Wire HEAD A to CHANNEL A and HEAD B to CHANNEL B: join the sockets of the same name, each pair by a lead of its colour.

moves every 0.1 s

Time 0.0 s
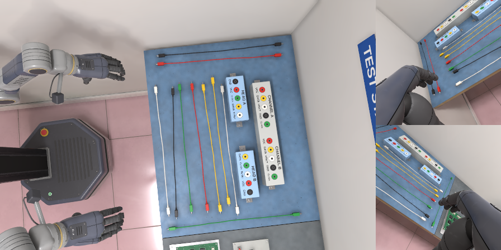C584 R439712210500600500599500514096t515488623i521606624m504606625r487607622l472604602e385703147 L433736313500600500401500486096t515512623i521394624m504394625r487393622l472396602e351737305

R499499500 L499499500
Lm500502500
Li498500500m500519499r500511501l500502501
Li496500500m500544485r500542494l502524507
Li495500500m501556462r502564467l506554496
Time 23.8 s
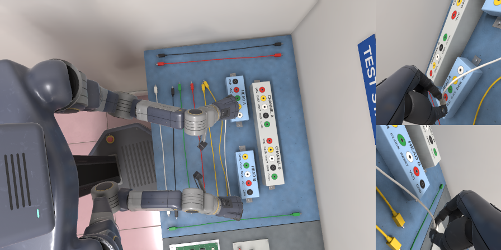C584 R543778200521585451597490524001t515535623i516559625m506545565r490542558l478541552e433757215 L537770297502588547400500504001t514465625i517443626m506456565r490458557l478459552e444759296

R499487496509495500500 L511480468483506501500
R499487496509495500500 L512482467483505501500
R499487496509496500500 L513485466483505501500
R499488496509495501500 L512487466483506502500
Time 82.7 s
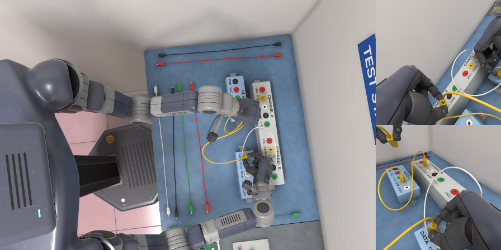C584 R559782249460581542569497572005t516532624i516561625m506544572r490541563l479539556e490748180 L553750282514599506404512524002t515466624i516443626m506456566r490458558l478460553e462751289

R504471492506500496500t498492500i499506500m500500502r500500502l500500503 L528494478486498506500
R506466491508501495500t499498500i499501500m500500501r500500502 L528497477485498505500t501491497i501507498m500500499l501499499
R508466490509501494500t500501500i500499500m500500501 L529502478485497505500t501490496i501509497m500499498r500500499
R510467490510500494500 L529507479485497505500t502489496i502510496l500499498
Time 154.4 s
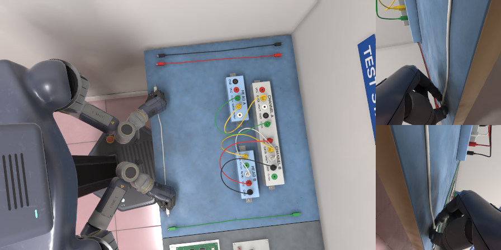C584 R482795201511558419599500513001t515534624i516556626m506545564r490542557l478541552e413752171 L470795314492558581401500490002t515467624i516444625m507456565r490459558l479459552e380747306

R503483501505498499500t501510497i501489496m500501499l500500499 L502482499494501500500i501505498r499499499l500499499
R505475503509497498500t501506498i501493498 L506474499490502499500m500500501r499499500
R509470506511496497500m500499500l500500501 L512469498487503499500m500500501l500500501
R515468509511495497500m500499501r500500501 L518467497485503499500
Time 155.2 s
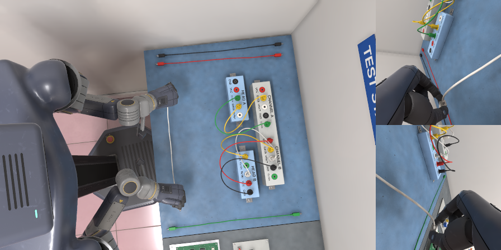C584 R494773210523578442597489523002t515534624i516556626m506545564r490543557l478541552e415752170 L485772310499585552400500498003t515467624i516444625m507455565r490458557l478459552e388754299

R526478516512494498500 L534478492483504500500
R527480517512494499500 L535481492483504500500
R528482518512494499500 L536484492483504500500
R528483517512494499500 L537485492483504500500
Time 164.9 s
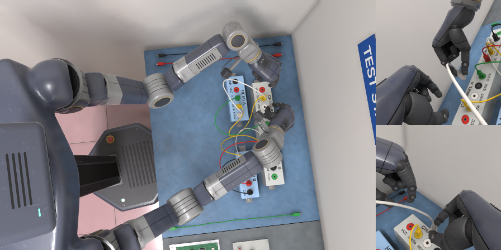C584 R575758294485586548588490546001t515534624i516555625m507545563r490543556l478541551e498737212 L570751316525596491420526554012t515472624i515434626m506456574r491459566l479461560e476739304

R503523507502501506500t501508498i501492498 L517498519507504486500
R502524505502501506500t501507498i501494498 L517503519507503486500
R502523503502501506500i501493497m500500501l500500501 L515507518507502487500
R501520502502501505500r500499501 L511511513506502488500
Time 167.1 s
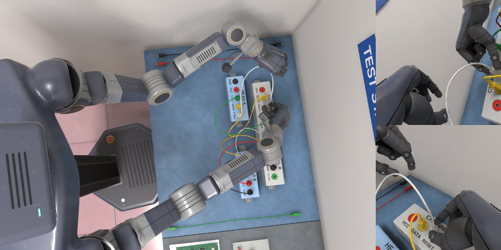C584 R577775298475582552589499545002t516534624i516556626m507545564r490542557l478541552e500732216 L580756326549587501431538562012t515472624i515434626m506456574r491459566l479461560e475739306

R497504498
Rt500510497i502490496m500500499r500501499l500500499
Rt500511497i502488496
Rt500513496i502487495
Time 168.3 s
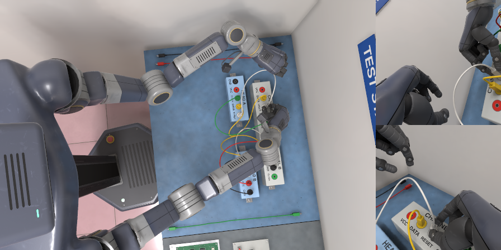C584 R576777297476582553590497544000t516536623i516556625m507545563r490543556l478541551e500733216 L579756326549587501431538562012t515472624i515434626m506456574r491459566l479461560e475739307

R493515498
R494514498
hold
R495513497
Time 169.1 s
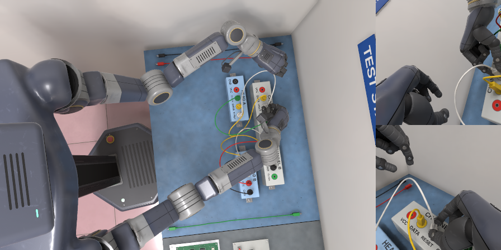C584 R576777297476581553590497544000t517536623i516556625m507545563r490543556l478541551e500733216 L579756326549587501431538562012t515472624i515434626m506456574r491459566l479461560e475739307

R495508496t500499500i500499500 L484491494501495500500
R495505496t500499500i499501500 L479493491501493501500
R495500495498500500500t499497500i499502499 L477494490501493501500
R496488493497500499500t499496500i499501499 L475494490501493501500
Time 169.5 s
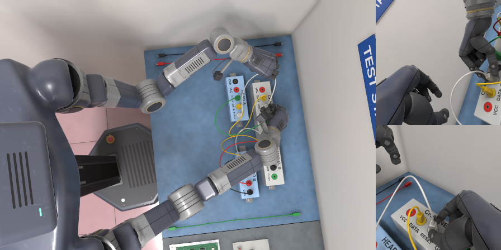C584 R576777296476583551590499545004t517534623i516562626m507545563r490543556l478541551e499735215 L570753323548587508425537555012t515472624i515434626m506456574r491459566l479461560e468746301

R497479490496500497500t499492500i499505498m500500502r500499502l500499501 L475494491501493501500
R495471486495500495500t499495501i499504499m500499505r500498504l500499504 L475495490501493501500
R493467481493500493500t499497501m500499504r500499503l500499503 L476496490501493502500
R490467475491500492500m499499507r500499506l501499506e498508484 L476497490500493502500
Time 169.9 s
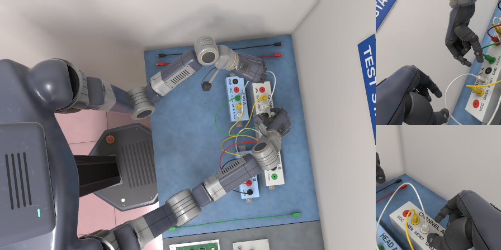C584 R574765288484589543589494544012t516528624i515566625m507544567r490541560l478540554e497739211 L559751319545588514418535547012t515472624i515434626m506456574r491459566l479461560e459753296

R486468471490500493500t499500500l501499504 L476498491500493501500
R482472467490500493500i500499500m500500505r500499505l501499504 L476498491501494501500
R479476465491500492500r500500502 L476497491501494501500
R477480464491500492500m500500502r500500502l500500502 L476497491501493502500
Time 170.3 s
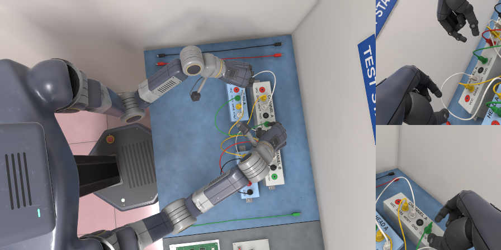C584 R567753273496595530589490545011t515528624i516566625m507543573r490540565l479539559e494744203 L549750315542589519414533538012t515472624i515434626m506456574r491459566l479461560e450757293

R476483463490500492500m500500502 L476497491500493502500
R475487462490500492500 L477497491500493501500
R474490462490501492500 L477498491501493501500
R473492462490501492500 L476498491501493502500
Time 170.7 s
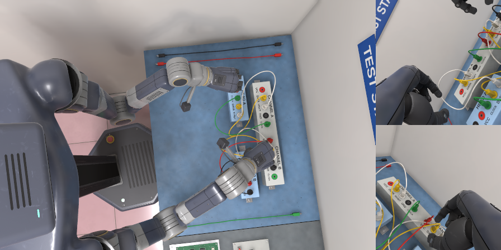C584 R556747256509598516588485545011t515528624i516566625m507543574r490541566l478539560e486751196 L538749311538589525409531529012t515472624i515434626m506456574r491459566l479461560e441760291

R473494461490501493500 L476498491500493502500
R472497462490501493500 L476498491500493501500
R472498463490501492500 L476498491501493501500
R472499462490501492500 L476498491501494502500
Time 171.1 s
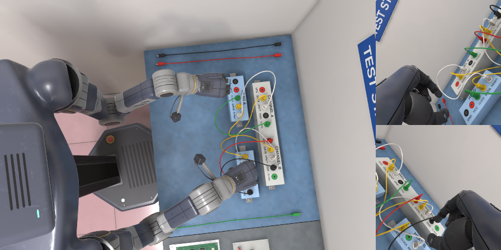C584 R545746238522598502587480545011t515528624i516566625m507543574r490541566l478539560e474757191 L528748308533590529406529519012t515472624i515434626m506456574r491459566l479461560e432761290

R472501462490502492500 L476498492500494502500
R473502466490502492500 L476498492500493501500
R476503470490502492500 L477498491500493501500
R481504476491502493500 L478498492500493502500
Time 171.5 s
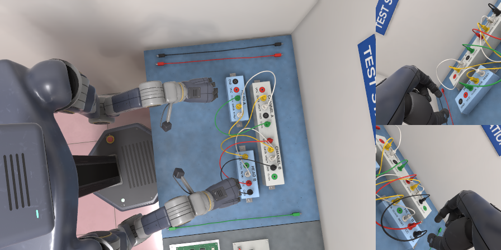C584 R534747223533593487586475545011t515528624i516566625m507543574r490541566l478539560e456761188 L517747304529590532404527509012t515472624i515434626m506456574r491459566l479461560e424762291

R486503483492502494500 L481499493500494502500
R492501491495502496500 L490499496500496501500
L497500499
hold
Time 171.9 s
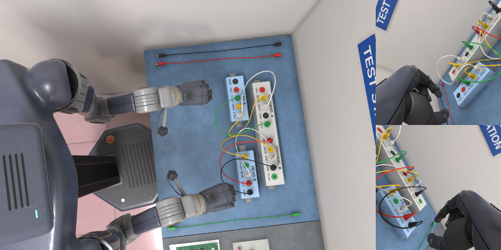C584 R532747220538591481585474545011t515528624i516566625m507543574r490541566l478539560e446762187 L513747303526591533404526504012t515472624i515434626m506456574r491459566l479461560e422762291

hold
hold
hold
R498500501 L498499500
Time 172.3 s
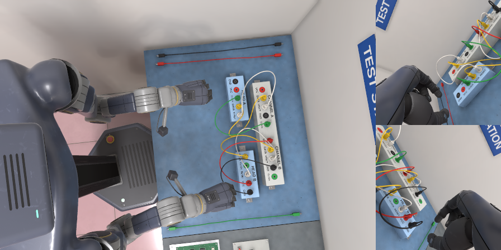C584 R532747220537591481585474545011t515528624i516566625m507543574r490541566l478539560e446762187 L513747303526591533403526504012t515472624i515434626m506456574r491459566l479461560e422762291

L498500500
hold
hold
hold
B500501498
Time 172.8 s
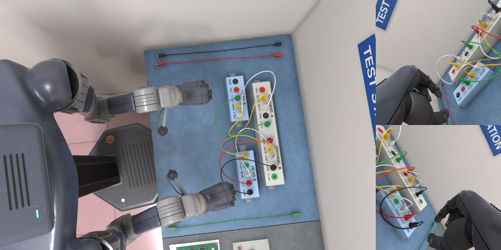C584 R532747220537591481585474545011t515528624i516566625m507543574r490541566l478539560e446762187 L513747303526591533403526504012t515472624i515434626m506456574r491459566l479461560e421762292

B501503491
B503505482
B504508473
B505511464
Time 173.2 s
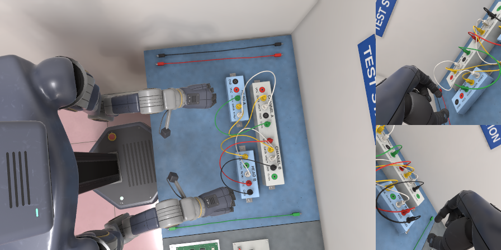C584 R531747215536591479588474539011t515528624i516566625m507543574r490541566l478539560e444762188 L518747299528591532404526510012t515472624i515434626m506456574r491459566l479461560e425762293

B507514455
B508516448
B509517441
B510519435
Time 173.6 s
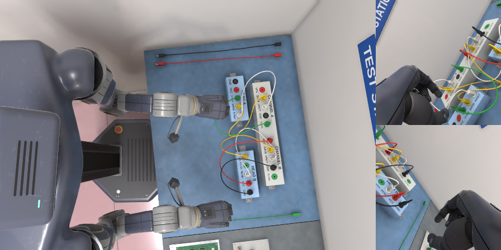C584 R528747204532591473594474524011t515528624i516566625m507543574r490541566l478539560e438762192 L529747289533591527407526527012t515472624i515434626m506456574r491459566l479461560e436762299

B511521430
B512522426
B513522424
B513523422
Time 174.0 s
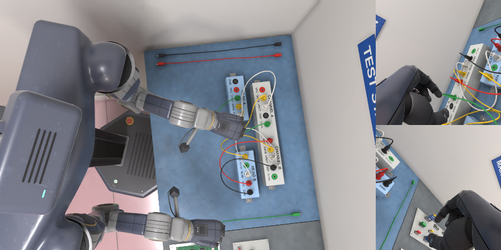C584 R521747189525591466597474502011t515528624i516566625m507543574r490541566l478539560e431762198 L542747272538591518416526547012t515472624i515434626m506456574r491459566l479461560e453762303

B512523421
B512523421
B512522423
B512522426
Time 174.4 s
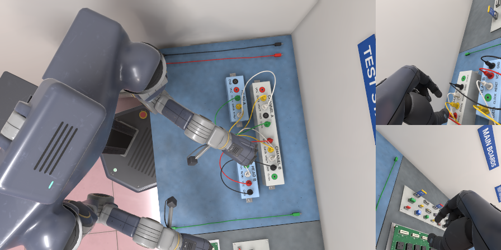C584 R510747176516591461594474478011t515528624i516566625m507543574r490541566l478539560e425762206 L550747251541591508430526566012t515472624i515434626m506456574r491459566l479461560e471762303

B511521431
B510519436
B509517441
B508515447
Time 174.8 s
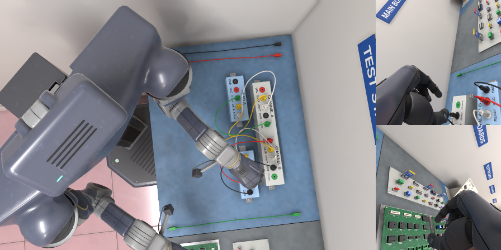C584 R500747168508591459588474460011t515528624i516566625m507543574r490541566l478539560e421762215 L553747233542591500444526579012t515472624i515434626m506456574r491459566l479461560e486762299

B507513455
B506511464
B504509472
B502506481
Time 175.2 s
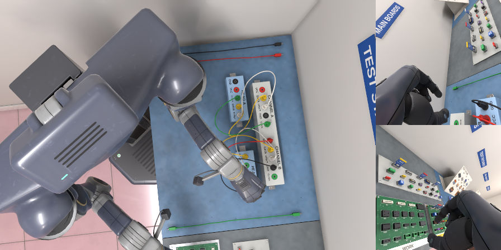C584 R493747164504591458583474451011t515528624i516566625m507543574r490541566l478539560e420762219 L554747224542591496452526584012t515472624i515434626m506456574r491459566l479461560e495762296

B501503491
hold
hold
hold
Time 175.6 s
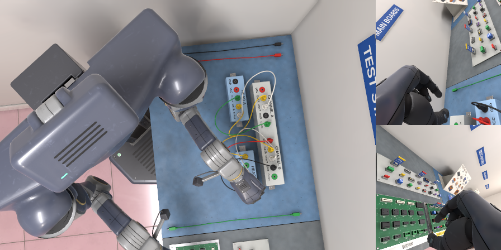C584 R492747164504591458583474451011t515528624i516566625m507543574r490541566l478539560e420762220 L553747223542591496453526584012t515472624i515434626m506456574r491459566l479461560e496762296

hold
hold
R499498509499504502500 L507497496503501498500
R498497517498508505500 L515494491506501496500
R498503519498511506500 L523496486506501495500
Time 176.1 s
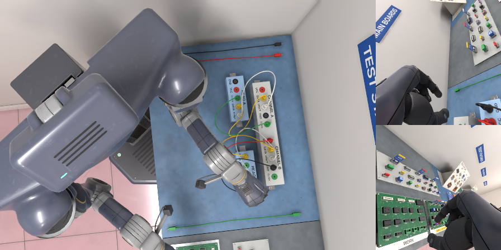C584 R492746168498590457581476446011t515528624i516566625m507543574r490541566l478539560e421762218 L557746221545590499455523586012t515472624i515434626m506456574r491459566l479461560e498762290

R498511518498512507500 L530501482506501495500
R498515518497512507500 L534505480507502495500
R498517516497512507500 L535508479506502495500
R498520514499512508500 L535511479506502495500
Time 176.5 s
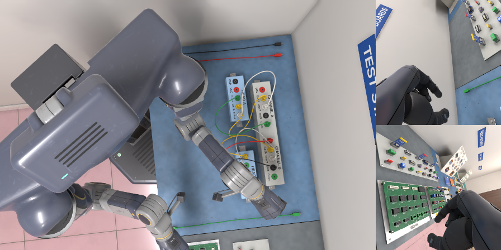C584 R491753175480587455572481433011t515528624i516566625m507543574r490541566l478539560e422762217 L572748212551586507458517589012t515472624i515434626m506456574r491459566l479461560e504760278

R499521511499512508500 L535514479506502494500
R500521509499512507500 L534517479506502494500
R500522508499511507500 L533519480506502494500
R500522507500511508500 L531523481505503494500
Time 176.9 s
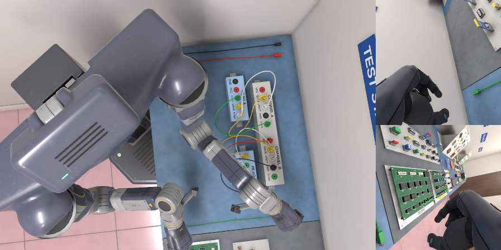C584 R490762179463583459560488421011t515528624i516566625m507543574r490541566l478539560e427762213 L588755203558580514462511592012t515472624i515434626m506456574r491459566l479461560e509757271

R499522506500511508500 L529527482505503494500
R500522504500511507500e514498498 L525532485506503493500
R501523503500511507500e514499509 L521535487505503493500
R500523503501511507500e514500516 L515537490505503494500
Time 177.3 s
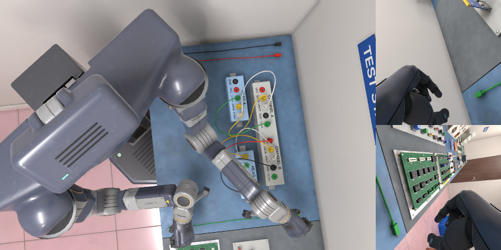C584 R490772181447578467546494412011t515528624i516566625m507543574r490541566l478539560e433761213 L600769196565573519466506594012t515472624i515434626m506456574r491459566l479461560e513755268

R500523502501511507500e514499517 L509536493505503494500
R500522501501510506500e514498513 L503531497505504493500
R500520500501508505500e512498509 L500523499505503494500
R499512500501505503500e507499505 L499511500503502496500
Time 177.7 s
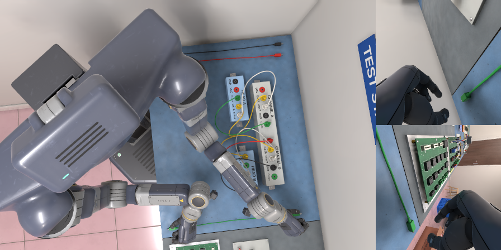C584 R490782182435572477532499405011t515528624i516566625m507543574r490541566l478539560e438760219 L604783194572565522471500596012t515472624i515434626m506456574r491459566l479461560e512756269

hold
L498500501
hold
hold
